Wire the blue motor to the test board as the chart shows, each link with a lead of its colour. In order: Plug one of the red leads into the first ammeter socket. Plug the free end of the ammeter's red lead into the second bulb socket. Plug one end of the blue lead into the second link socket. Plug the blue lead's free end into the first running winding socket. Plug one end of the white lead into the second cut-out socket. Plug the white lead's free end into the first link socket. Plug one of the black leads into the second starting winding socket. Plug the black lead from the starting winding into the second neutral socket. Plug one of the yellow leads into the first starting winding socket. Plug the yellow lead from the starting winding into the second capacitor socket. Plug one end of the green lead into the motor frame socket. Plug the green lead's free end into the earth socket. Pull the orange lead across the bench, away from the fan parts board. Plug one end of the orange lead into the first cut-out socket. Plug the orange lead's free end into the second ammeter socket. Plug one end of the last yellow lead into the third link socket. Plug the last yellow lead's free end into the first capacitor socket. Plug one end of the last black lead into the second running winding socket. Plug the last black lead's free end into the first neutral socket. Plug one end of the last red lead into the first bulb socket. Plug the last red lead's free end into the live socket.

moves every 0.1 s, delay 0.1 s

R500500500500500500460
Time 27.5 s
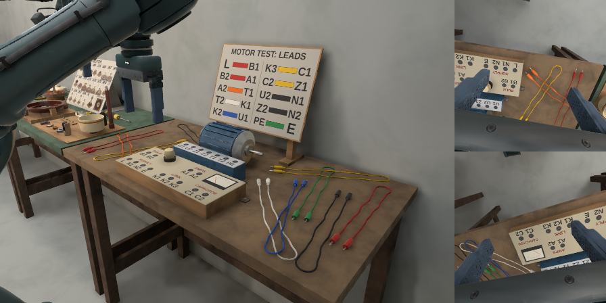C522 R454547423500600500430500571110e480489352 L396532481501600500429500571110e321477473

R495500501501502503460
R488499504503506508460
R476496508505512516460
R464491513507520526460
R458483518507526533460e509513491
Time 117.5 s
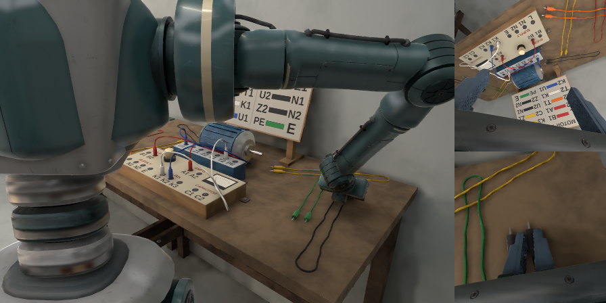C522 R586611449543564564583499444011e577515373 L400515467542586530483475595110e319490409

R502490498
R499475500502502504500
R497462501505505508500e498490466 Le500500500
R495455502507510514500e497488466
R493454503509514519500e495488468 Le500500500
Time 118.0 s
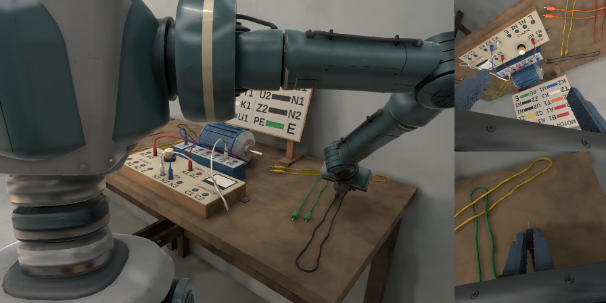C522 R586602449542565563580506441011e577513362 L400515467542586530483475595110e319490409

R488454507512515522500
R482458508511516523500
R476462512510516523500
R470469515509517523500
R464478517509517523500
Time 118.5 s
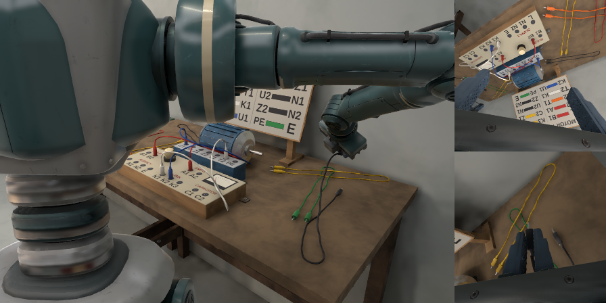C522 R578578452533569565550545426011e575509350 L400515467542586530483475595110e319490409

R460486519509517523500
R458494520508517523500
R457499521507517524500
R456502521506517524500
R455502520506517524500
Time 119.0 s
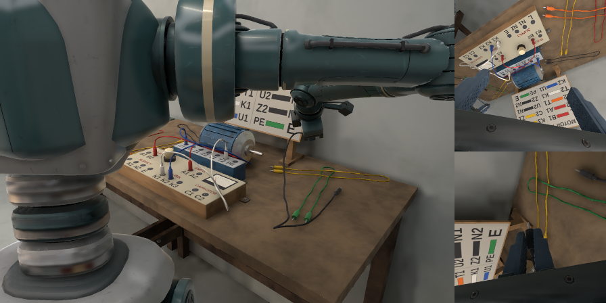C522 R556571462524572566501567426011e577511362 L400515467542586530483475595110e319490409

R456501520506517523500
R456502520505518523500
R456502521504518524500e495501545
R455501521504518524500e491500545
R455500521503518524500
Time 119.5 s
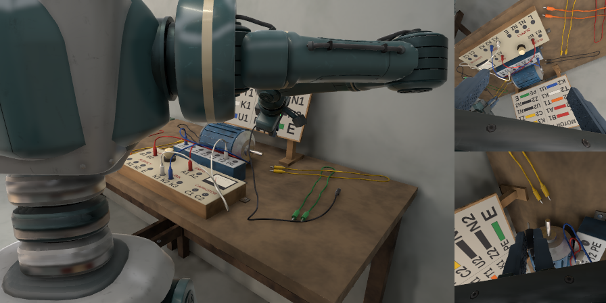C522 R529572474513574566444560443011e574513390 L400515467542586530483475595110e319490409

R455502520502518524500
R455503520502519524500
R455503521502519524500
R455506521501518524500e477511538
R456510521500518524500e476512535
